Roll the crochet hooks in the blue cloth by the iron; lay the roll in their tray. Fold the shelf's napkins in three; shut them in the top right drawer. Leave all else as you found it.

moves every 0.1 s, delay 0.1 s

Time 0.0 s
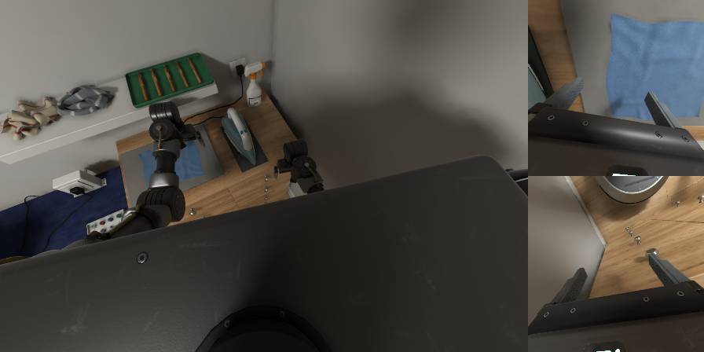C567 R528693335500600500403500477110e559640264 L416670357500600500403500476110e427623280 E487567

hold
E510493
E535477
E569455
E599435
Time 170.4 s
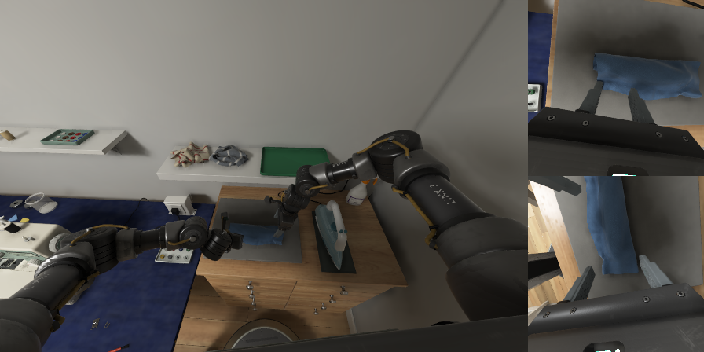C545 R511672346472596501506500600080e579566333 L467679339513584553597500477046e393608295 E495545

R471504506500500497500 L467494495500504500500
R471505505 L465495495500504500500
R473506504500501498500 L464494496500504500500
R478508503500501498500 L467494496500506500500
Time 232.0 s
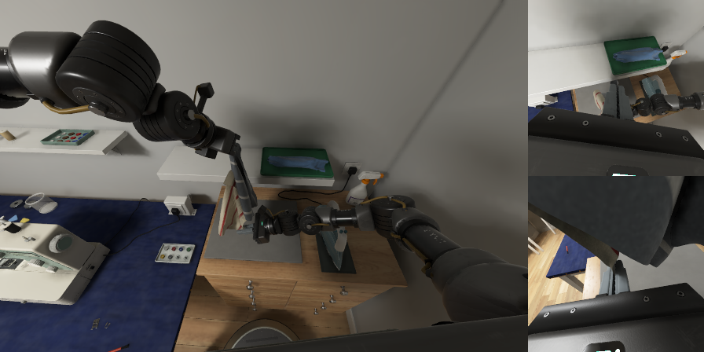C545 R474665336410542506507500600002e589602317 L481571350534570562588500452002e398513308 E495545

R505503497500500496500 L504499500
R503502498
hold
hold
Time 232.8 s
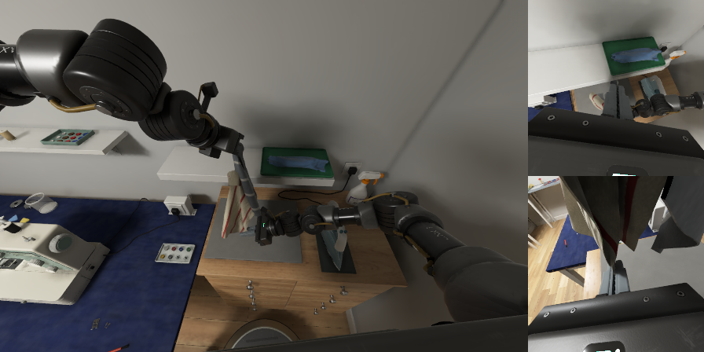C545 R476666335412547506507500600002e590602317 L482571350534570562588500452002e399513309 E495545

hold
hold
hold
hold
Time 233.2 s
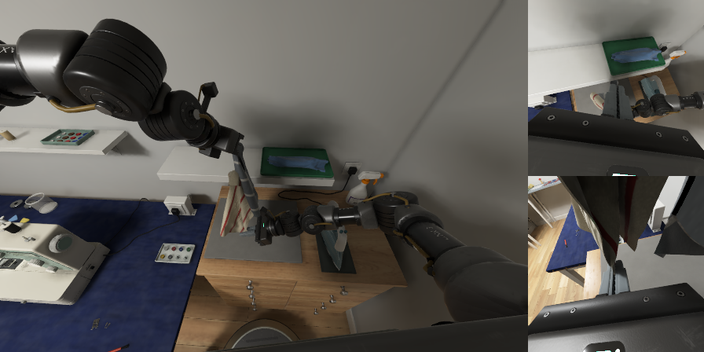C545 R476666335412547506507500600002e590602317 L482571350534571562588500452002e399513309 E495545

hold
hold
hold
hold
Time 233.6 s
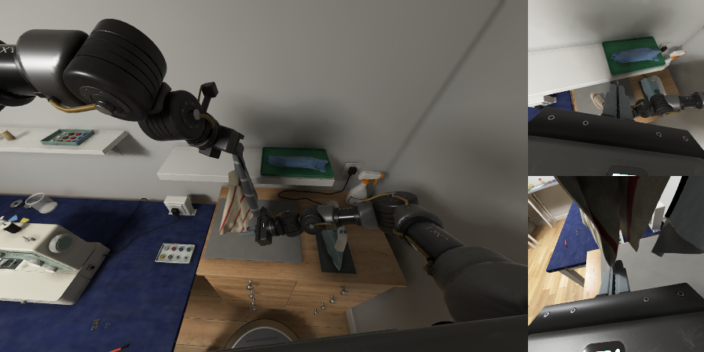C545 R476666335412547506507500600002e590602317 L482571350534571562588500452002e399513309 E495545

hold
hold
hold
L500498500
L500495500
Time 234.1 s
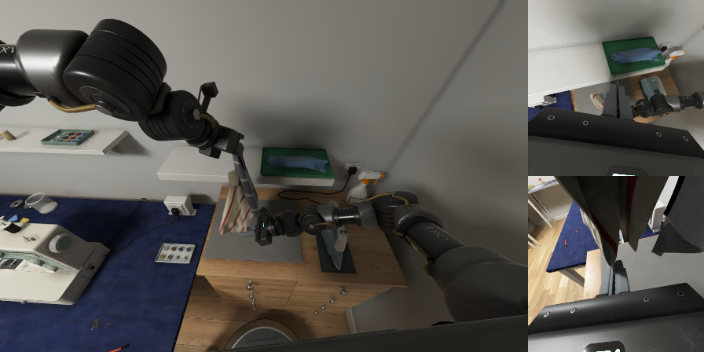C545 R476666335412547506507500600002e590602317 L482571350534571562588500452002e399513309 E495545

L500493500
L500492500
L500491500
L500490500
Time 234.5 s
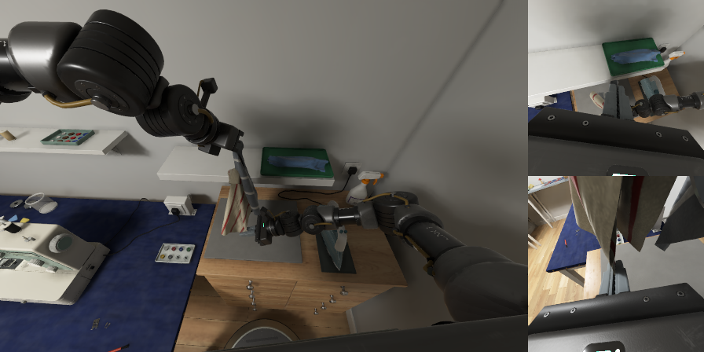C545 R476666335412547506507500600002e590602317 L482568350534571562588500452002e399511308 E495545

L500490501
L500490501
L500492500
L500494500
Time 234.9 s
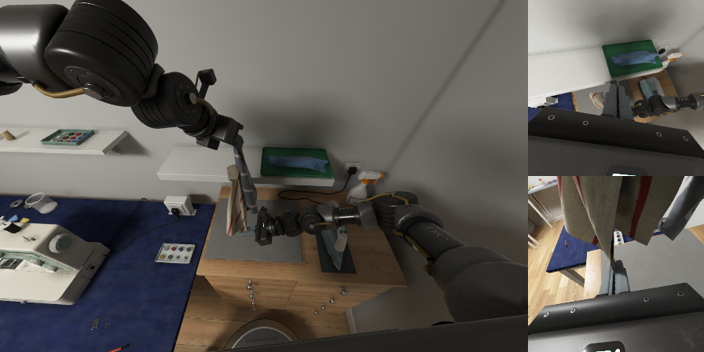C545 R476666335412546506507500600002e590602317 L482564350534571562588500452002e398510307 E495545

L500496500
hold
hold
hold
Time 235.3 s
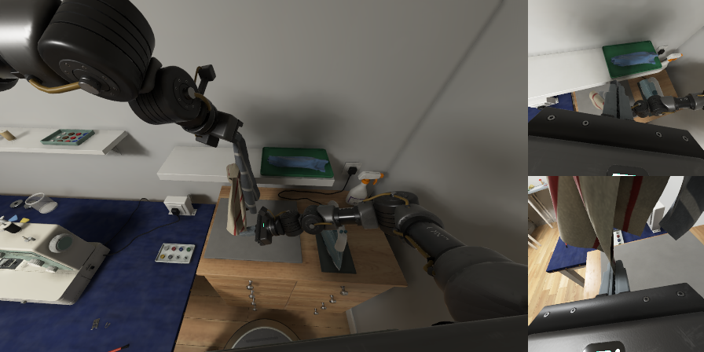C545 R476666335412546506507500600002e590601317 L482563350534571562588500452002e398509306 E495545

hold
hold
hold
hold
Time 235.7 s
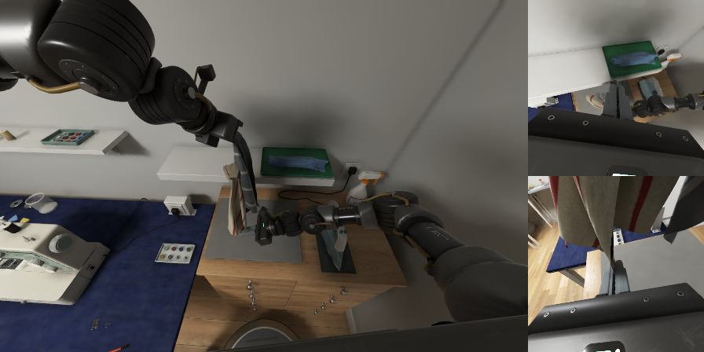C545 R476666335412546506507500600002e590601317 L482563350534571562588500452002e398509306 E495545

hold
hold
hold
hold
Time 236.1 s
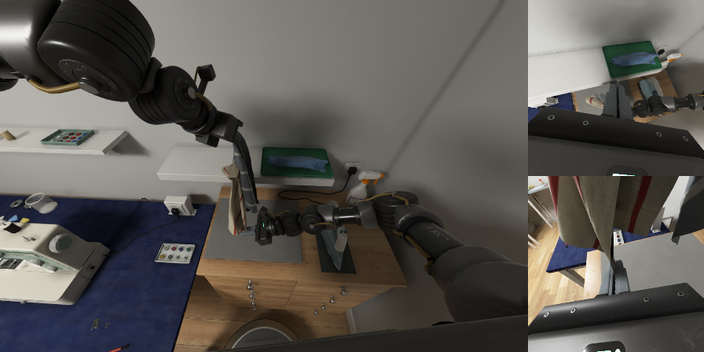C545 R476666335412546506507500600002e590601317 L482563350534571562588500452002e398509306 E495545

hold
hold
hold
hold
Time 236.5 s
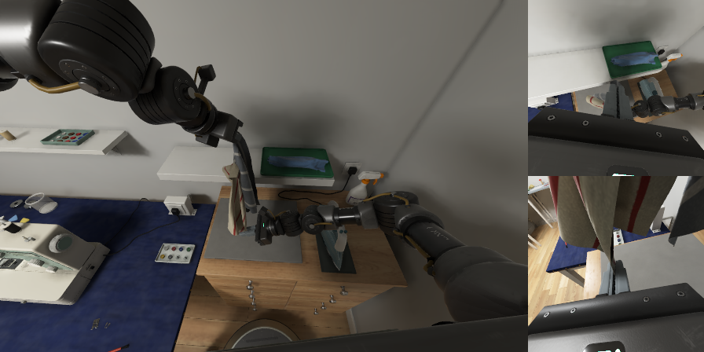C545 R476666335412546506507500600002e590601317 L482563350534571562588500452002e398509306 E495545

hold
hold
hold
hold
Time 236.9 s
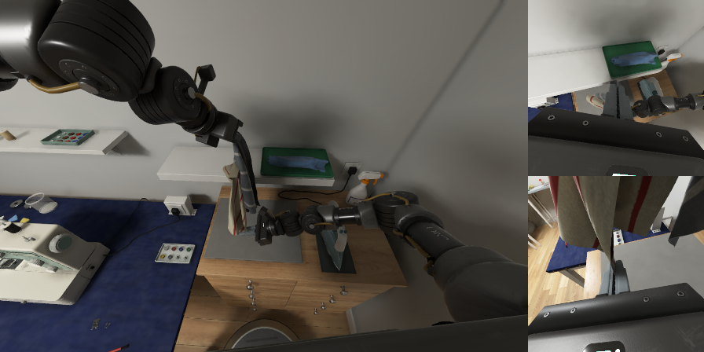C545 R476666335412546506507500600002e590601317 L482563350534571562588500452002e398509306 E495545

hold
hold
hold
hold
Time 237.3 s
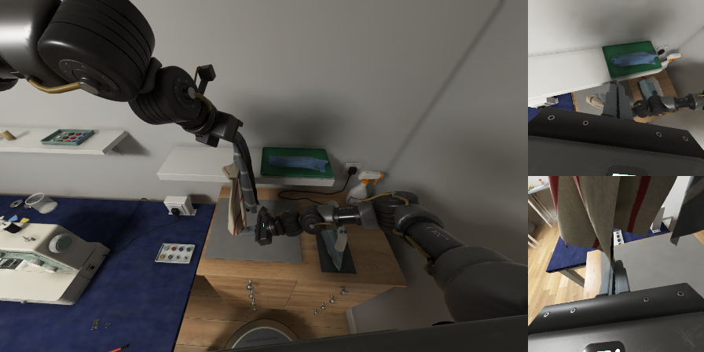C545 R476666335412546506507500600002e590601317 L482563350534571562588500452002e398509306 E495545

hold
L500497500
L500496500
L500494500
L500494499
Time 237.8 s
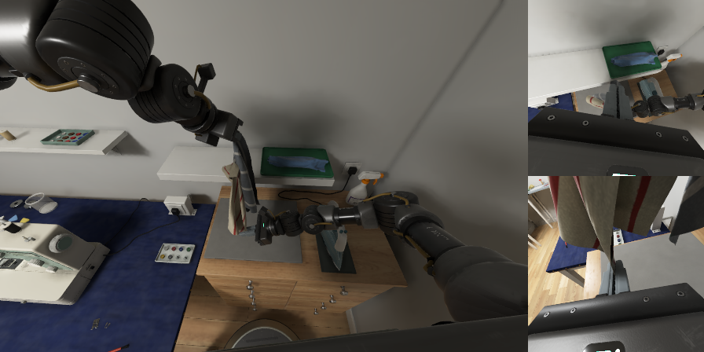C545 R476666335412546506507500600002e590601317 L482563351534571562588500452002e398509306 E495545

L500493499
L500493500
R500502499 L500494500
L500495500
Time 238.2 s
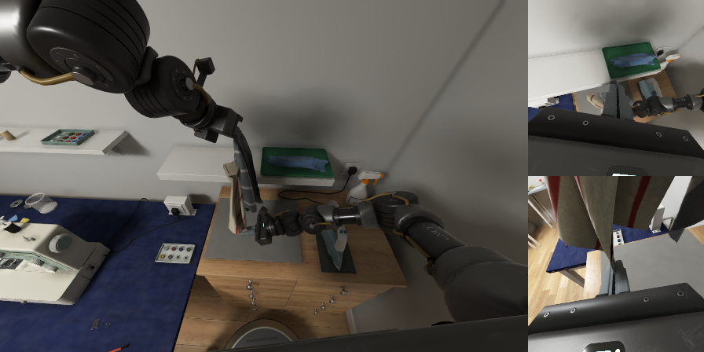C545 R476665335411546506507500600002e590601317 L482560351534571562588500452002e398508305 E495545

hold
hold
hold
hold
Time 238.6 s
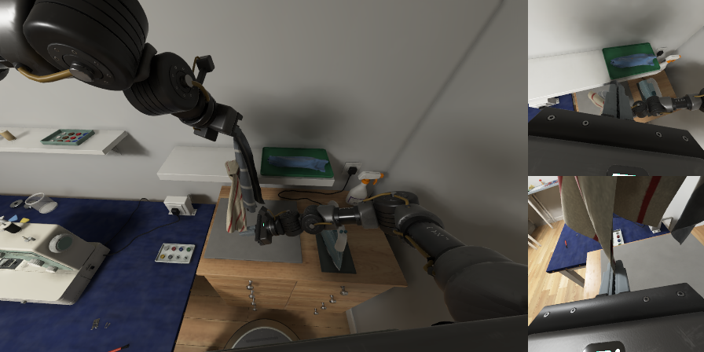C545 R475665335411546506507500600002e590601317 L482560351534571562588500452002e399507305 E495545

hold
hold
hold
hold
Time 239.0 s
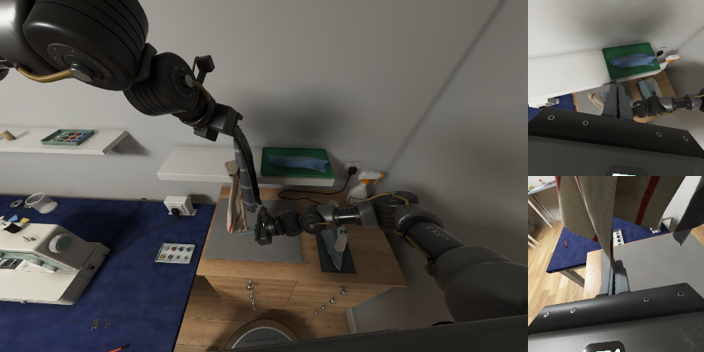C545 R475665335411546506507500600002e590601317 L482560351534571562588500452002e399507305 E495545

hold
hold
hold
hold
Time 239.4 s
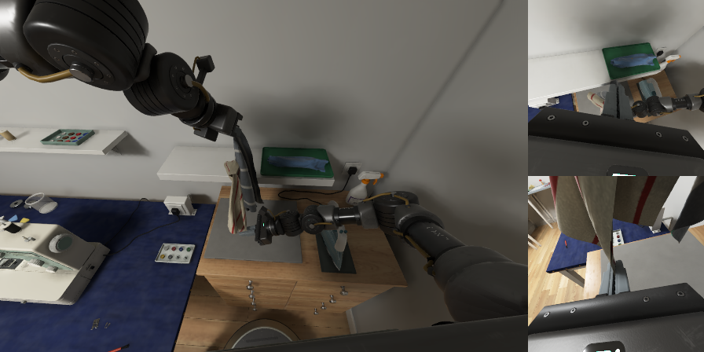C545 R475665335411546506507500600002e590601317 L482560351534571562588500452002e399507305 E495545

hold
hold
hold
hold
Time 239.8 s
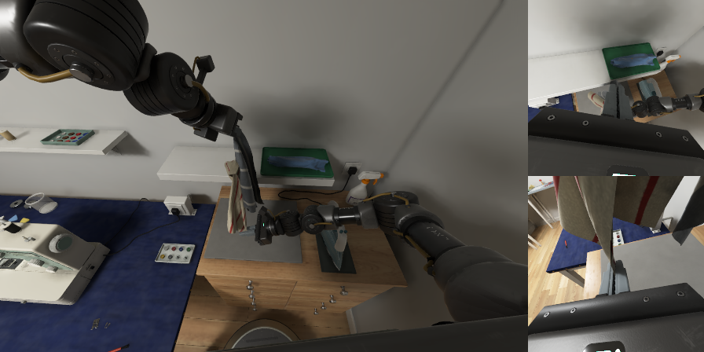C545 R475665335411546506507500600002e590601317 L482560351534571562588500452002e399507305 E495545

hold
hold
hold
hold
hold
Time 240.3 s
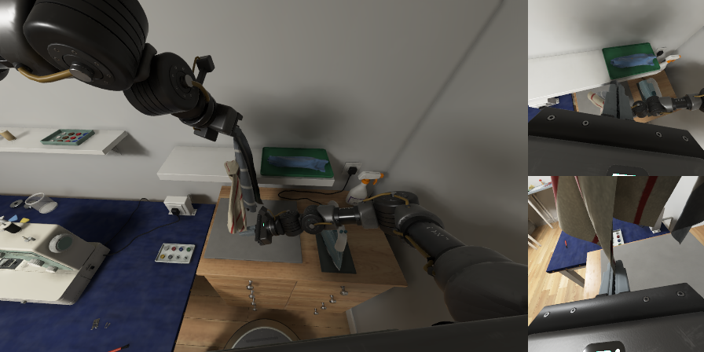C545 R475665335411546506507500600002e590601317 L482560351534571562588500452002e399507305 E495545

hold
R500504499500500498490 L500498500500500500490
R500505499
R500507498499499498500
R500508498499499497500
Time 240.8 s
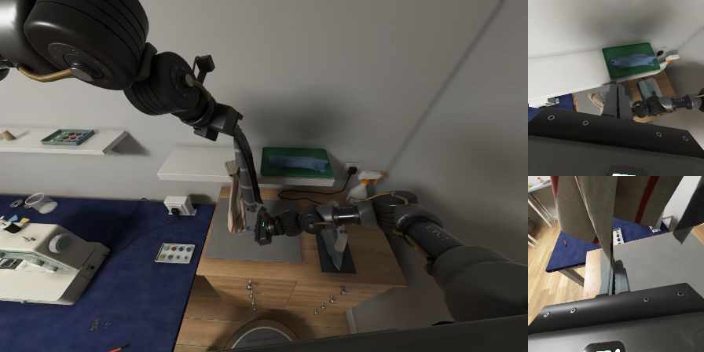C545 R475666335412548506506500600002e589601318 L482560351534571562588500452001e399507305 E495545

R500509498500500497500
R500510498500500497500
R501510498500500497500
R501510498500500496500
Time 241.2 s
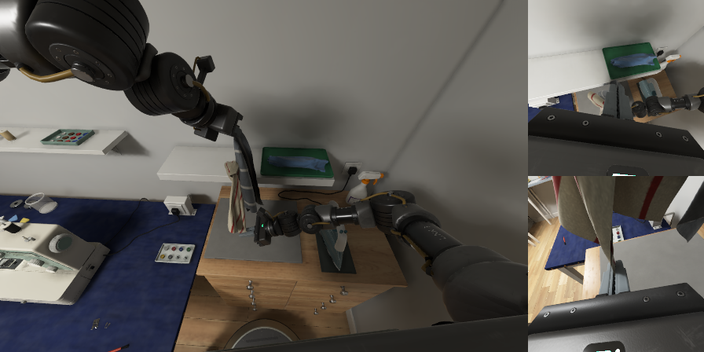C545 R475668335413550505506500600002e588601318 L482560351534571562588500452001e399507305 E495545

R501510498
R501509498499500497500
hold
hold
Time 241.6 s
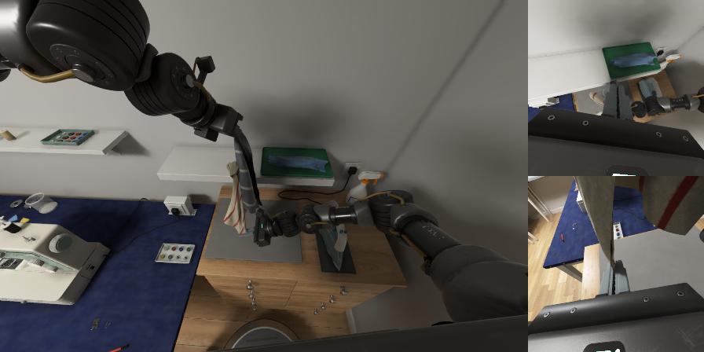C545 R475670335415552506506500600002e587601318 L482560351534571562588500452001e399508305 E495545

hold
hold
hold
hold
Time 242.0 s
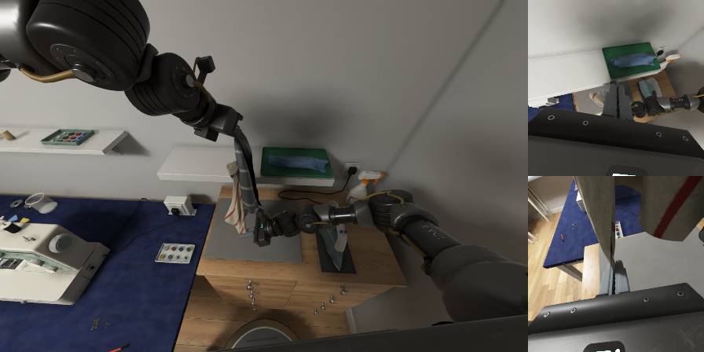C545 R475670335415552505506500600002e587601318 L482560351534571562588500452001e399508305 E495545

hold
hold
hold
hold
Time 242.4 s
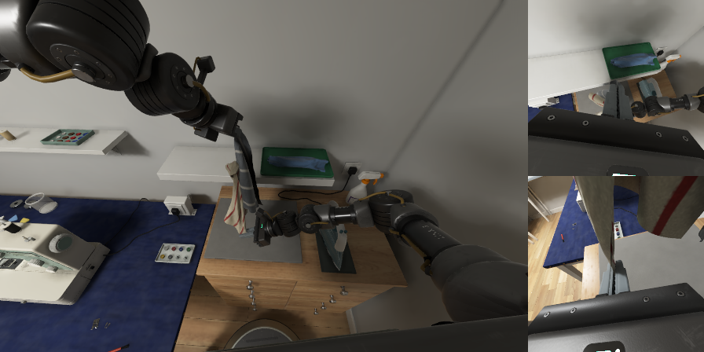C545 R475670335415552505506500600002e587601318 L482560351534571562588500452001e399508305 E495545

hold
hold
hold
hold
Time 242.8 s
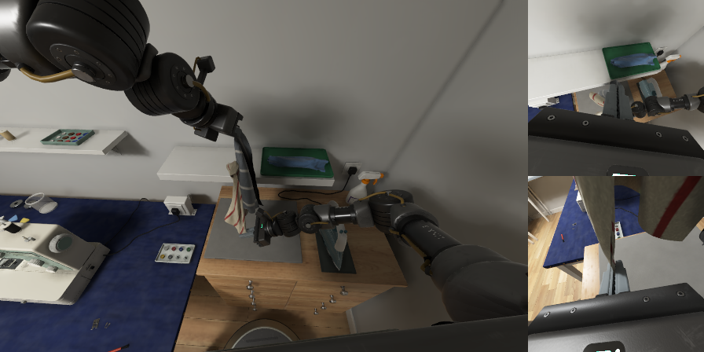C545 R475670335415552505506500600002e587601318 L482560351534571562588500452001e399508305 E495545

hold
R501505498500500499504 L499498499501500500504
R504500499 L497502499
R507494500 L494506498500501500500
R510487501 L491511498500502500500e487508498
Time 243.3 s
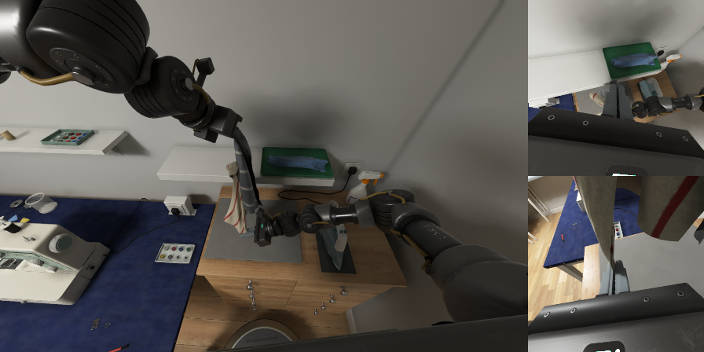C545 R476668335415552506507500600002e589600318 L481562351534571562587500452002e397509306 E495545

R513483502 L487515498500503500500e483511497
R515482504500500499500 L484517498500503500500
R516482505500500499500 L482516498500503500500
R517484504500499499500 L479514499500503500500
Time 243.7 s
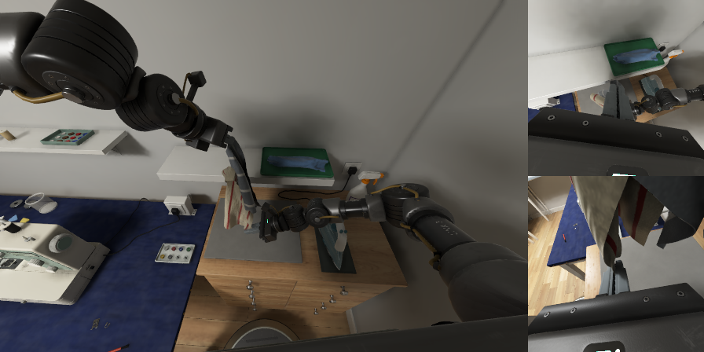C545 R482661336416553506507500600002e595594319 L475568350537570561586500448002e389514304 E495545

R519485504500500499500 L477513499500504499500
R520487504500500499500 L475512499500504499500
R520489505500500498500 L474512498501504499500
R520489505 L473510498501503500500
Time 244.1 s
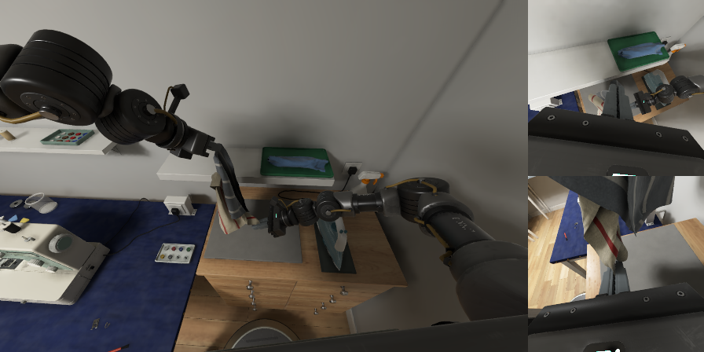C545 R491655338417555506507500600002e603588319 L465573350541569559583500444002e377523299 E495545

R520489504 L473510499501503500500
R519488504500500499500 L473511499500503500500
R519488504 L474511499500504499500
R517486504500500498500 L475512499501504499500
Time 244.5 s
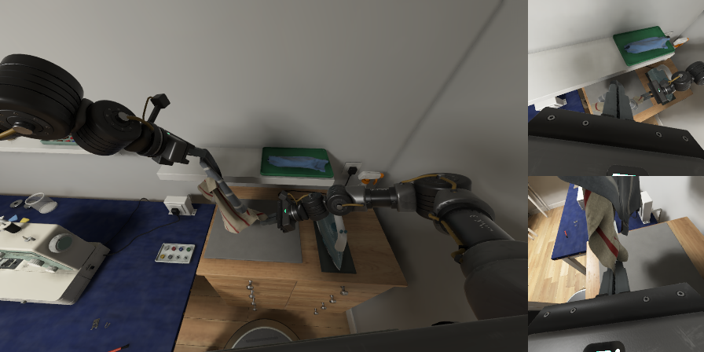C545 R499650340418556506507500600002e609583317 L454577349544569558580500440002e365532291 E495545

R514485503 L477513499501504499500
R513482503499499498500 L478514499501504499500
R513481503499499498500 L479514499501504499500e483514479
R512480503500500498500 L480515498501504499500
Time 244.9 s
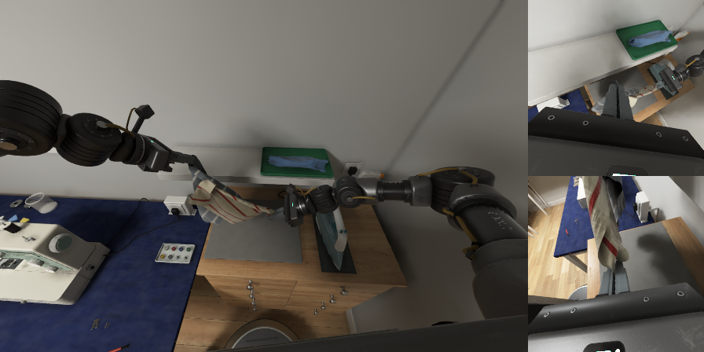C545 R505643342419559505506500600002e615576317 L444583349548567556576500435002e356539283 E495545

R511478503500500498500e509479500 L481515498501504499500
R511476503500500498500e509476500 L481516498501504499500
R510475503500500498500e508479499 L481517498501505499500
R510473502500500498500e508479498 L482518499501505499500
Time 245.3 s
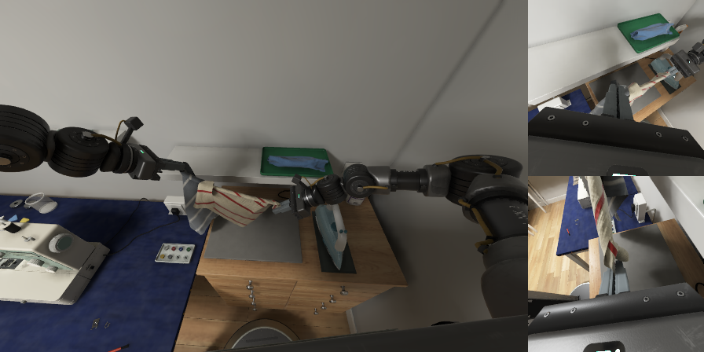C545 R509634343421561505507500600002e618568316 L436590349552566554572500431002e350546274 E495545

R509472502500500498500 L483518499501504499500
R508472502500500498500 L484518498501504499500
R508472502499500498500 L485517498501504500500
R505476501499499498500 L488514499500503500500
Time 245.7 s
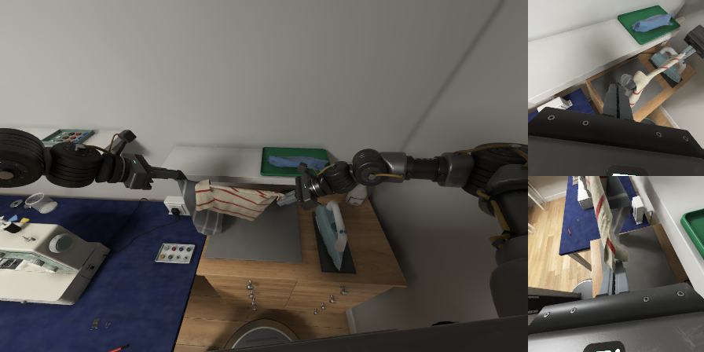C545 R512624343422563506507500600002e621561316 L430596348556564552568500427002e348550269 E495545

R503483501 L491510499500502500500
R502491501500500499500 L495506500
L498502500
L499500500500500500500
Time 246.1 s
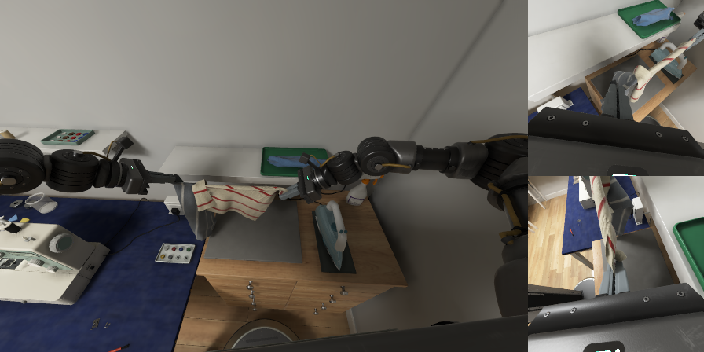C545 R514617344424565505506500600002e622556315 L427600348558564551566500425002e346552266 E495545

L500499499
hold
hold
hold
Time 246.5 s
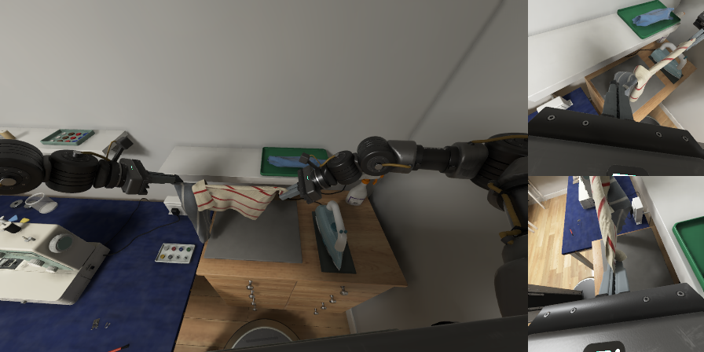C545 R513617344424565505506500600002e622556315 L427600348558564551566500425002e346552266 E495545

hold
hold
hold
hold
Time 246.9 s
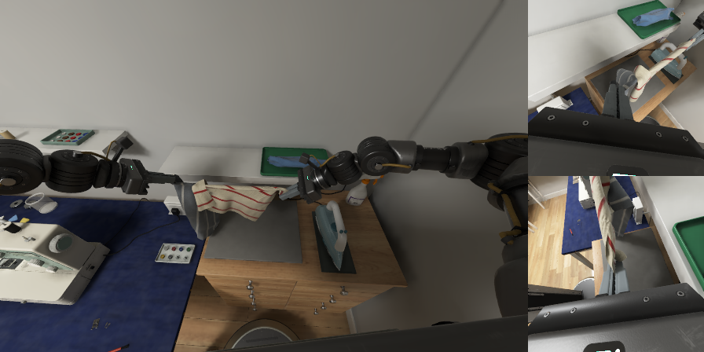C545 R513617344424565505506500600002e622556315 L427600348558564551566500425002e346552266 E495545

hold
hold
hold
hold
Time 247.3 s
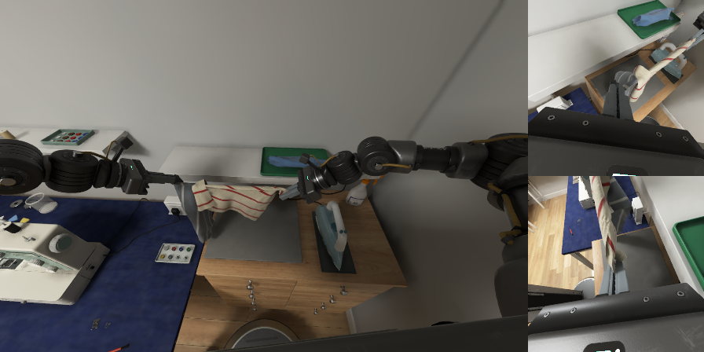C545 R513617344424565505506500600002e622556315 L427600348558564551566500425002e346552266 E495545

hold
hold
hold
hold
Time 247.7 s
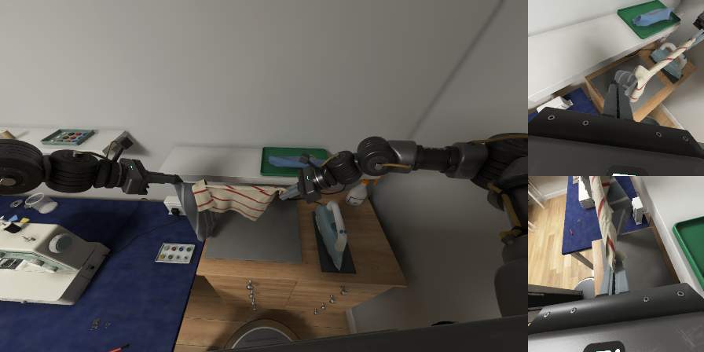C545 R513617344424565505506500600002e622556315 L427600348558564551566500425002e346552266 E495545

hold
hold
hold
hold
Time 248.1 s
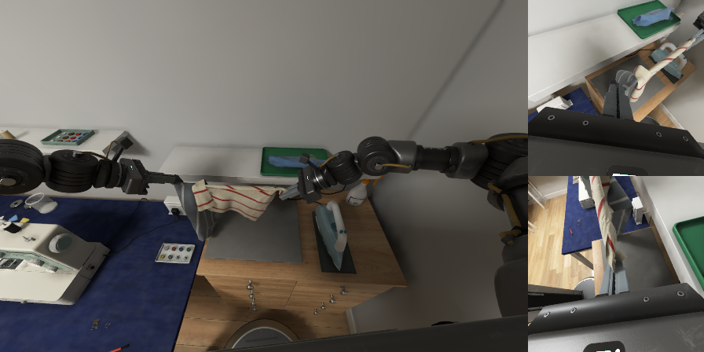C545 R513617344424565505506500600002e622556315 L427600348558564551566500425002e346552266 E495545

hold
hold
hold
hold
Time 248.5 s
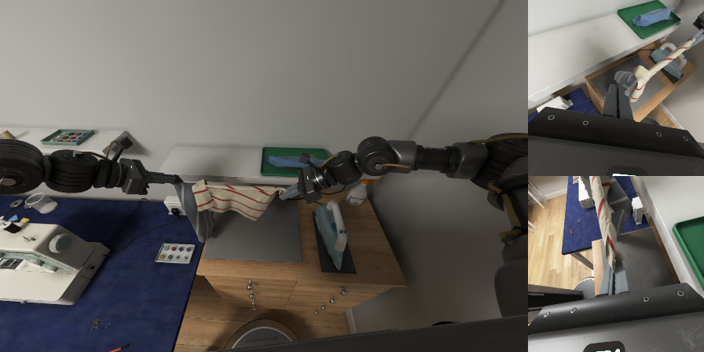C545 R513617344424565505506500600002e622556315 L427600348558564551566500425002e346552266 E495545

hold
hold
hold
hold
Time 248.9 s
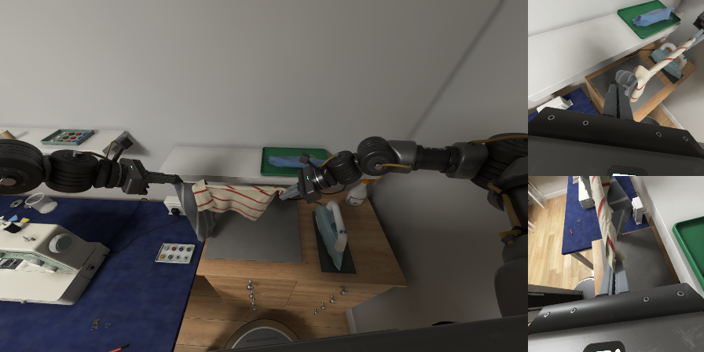C545 R513617344424565505506500600002e622556315 L427600348558564551566500425002e346552266 E495545

hold
hold
hold
hold
